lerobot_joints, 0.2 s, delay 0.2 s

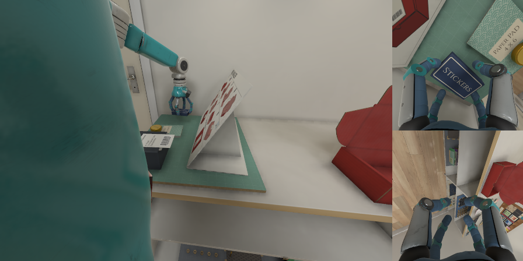R joints 19 69 -25 138 50 -71 54, 403 -280 996, 54 24 -80, 82 5 57, 38, tips 0 -26 123, 26 0 123, 0 26 123, -26 0 123. L joints 37 82 -61 59 102 -66 28, 380 685 879, -1 0 -100, -70 -72 1, 74, tips 0 44 123, 47 0 123, 0 -43 123, -46 0 123. Torso joints 514. Base. Head 60 30. Camera 121 78 1133, 43 75 -50, 87 -50 0
{"right_j1.pos": 18.5, "right_j2.pos": 68.7, "right_j3.pos": -24.7, "right_j4.pos": 138.1, "right_j5.pos": 50.5, "right_j6.pos": -70.7, "right_j7.pos": 53.9, "right_grip.pos": 30, "right_thumb_x.pos": 0.0, "right_thumb_y.pos": -25.8, "right_thumb_z.pos": 122.8, "right_index_x.pos": 26.0, "right_index_y.pos": 0.0, "right_index_z.pos": 123.4, "right_middle_x.pos": 0.0, "right_middle_y.pos": 25.8, "right_middle_z.pos": 123.3, "right_ring_x.pos": -25.8, "right_ring_y.pos": 0.0, "right_ring_z.pos": 123.2, "left_j1.pos": 37.1, "left_j2.pos": 82.5, "left_j3.pos": -61.4, "left_j4.pos": 59.0, "left_j5.pos": 101.7, "left_j6.pos": -66.2, "left_j7.pos": 27.8, "left_grip.pos": 58, "left_thumb_x.pos": 0.0, "left_thumb_y.pos": 43.6, "left_thumb_z.pos": 123.2, "left_index_x.pos": 47.2, "left_index_y.pos": 0.0, "left_index_z.pos": 123.3, "left_middle_x.pos": 0.0, "left_middle_y.pos": -43.5, "left_middle_z.pos": 123.4, "left_ring_x.pos": -46.5, "left_ring_y.pos": 0.0, "left_ring_z.pos": 123.3, "t1.pos": 513.7, "forward.pos": 0.0, "left.pos": 0.0, "turn_left.pos": 0.0, "pan.pos": 60.0, "tilt.pos": 30.0}

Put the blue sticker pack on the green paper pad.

{"right_j1.pos": 18.5, "right_j2.pos": 68.7, "right_j3.pos": -24.7, "right_j4.pos": 138.0, "right_j5.pos": 50.5, "right_j6.pos": -70.7, "right_j7.pos": 53.9, "right_grip.pos": 30, "right_thumb_x.pos": 0.0, "right_thumb_y.pos": -25.8, "right_thumb_z.pos": 122.7, "right_index_x.pos": 26.3, "right_index_y.pos": 0.0, "right_index_z.pos": 123.5, "right_middle_x.pos": 0.0, "right_middle_y.pos": 26.4, "right_middle_z.pos": 123.6, "right_ring_x.pos": -26.4, "right_ring_y.pos": 0.0, "right_ring_z.pos": 123.4, "left_j1.pos": 34.1, "left_j2.pos": 85.8, "left_j3.pos": -60.5, "left_j4.pos": 66.9, "left_j5.pos": 101.2, "left_j6.pos": -64.0, "left_j7.pos": 19.4, "left_grip.pos": 58, "left_thumb_x.pos": 0.0, "left_thumb_y.pos": 43.4, "left_thumb_z.pos": 123.2, "left_index_x.pos": 30.0, "left_index_y.pos": 0.0, "left_index_z.pos": 121.2, "left_middle_x.pos": 0.0, "left_middle_y.pos": -43.3, "left_middle_z.pos": 123.5, "left_ring_x.pos": -29.5, "left_ring_y.pos": 0.0, "left_ring_z.pos": 121.3, "t1.pos": 513.8, "forward.pos": -0.1, "left.pos": 0.0, "turn_left.pos": 0.0, "pan.pos": 59.9, "tilt.pos": 30.0}
